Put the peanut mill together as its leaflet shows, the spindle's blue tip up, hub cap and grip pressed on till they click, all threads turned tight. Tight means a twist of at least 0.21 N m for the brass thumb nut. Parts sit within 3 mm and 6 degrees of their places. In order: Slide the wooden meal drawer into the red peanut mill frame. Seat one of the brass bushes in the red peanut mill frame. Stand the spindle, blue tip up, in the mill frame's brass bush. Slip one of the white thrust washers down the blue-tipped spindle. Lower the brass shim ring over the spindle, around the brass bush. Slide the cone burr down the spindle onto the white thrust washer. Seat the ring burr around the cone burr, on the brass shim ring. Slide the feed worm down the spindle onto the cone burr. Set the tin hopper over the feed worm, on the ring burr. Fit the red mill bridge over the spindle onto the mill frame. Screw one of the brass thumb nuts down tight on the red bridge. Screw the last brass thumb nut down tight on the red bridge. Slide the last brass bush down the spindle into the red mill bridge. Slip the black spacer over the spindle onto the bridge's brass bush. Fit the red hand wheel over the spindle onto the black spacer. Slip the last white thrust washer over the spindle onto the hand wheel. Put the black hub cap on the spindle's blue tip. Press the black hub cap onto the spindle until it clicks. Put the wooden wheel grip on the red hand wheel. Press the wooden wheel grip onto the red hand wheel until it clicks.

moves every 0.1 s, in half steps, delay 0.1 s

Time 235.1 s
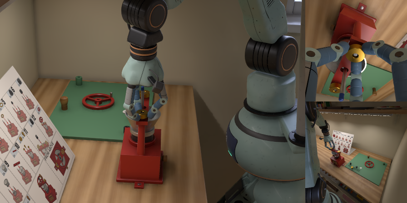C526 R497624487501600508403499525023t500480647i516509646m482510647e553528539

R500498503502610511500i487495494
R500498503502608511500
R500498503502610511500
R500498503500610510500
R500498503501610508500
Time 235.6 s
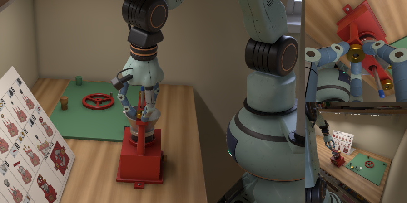C526 R497624487500600508472492596023t500480647i516510646m482510647e554528539

R502498501501610508500t500511495i487494494m515490492
R502498501501602508500
R502498501503566507500
hold
hold
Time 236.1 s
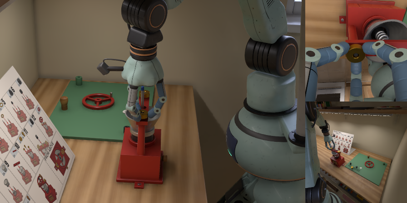C526 R497624487500600509550492586023t500480646i516510647m482510647e553528539

R500498500500500500500t500507497i490496496m511492494
Rt500506498i492497497m509494496
R500496500507498500500t500502499i497499499m503498499
R501496498511488498500t500499500i501500500m499500500
R501498498507452493500t500497500i503501500m498501500
R500498500504412488500t500495499i504502499m496503499
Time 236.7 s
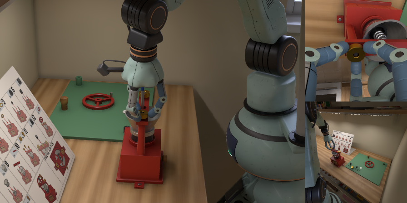C526 R497623487501599514535487593028t500478647i518511647m480511648e553529537

R500498500501396484500t500493500i507503499m494504499
R500500500500392483500t500495500i505503500m495503499
R500502500498390482500t500498500m498501499
R500500500498390482500
R500500500499392484500
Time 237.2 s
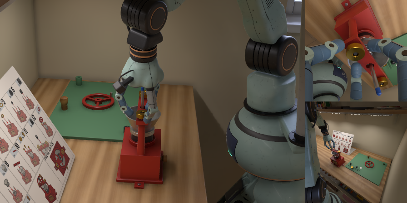C526 R497623487501599515447488584040t500472646i524514647m476514647e552530537

R500500500499390484500
R500500500500390483500
R500500500500392483500
R500500500500392483500
R500500500498390482500
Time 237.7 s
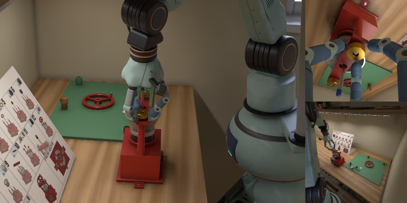C526 R497623487500599515400501496039t500472646i524514647m476514646e553530537

R500500500497394483500
R500500500499392484500
R500500500500392483500
R500500500500392483500
R500500500499392484500
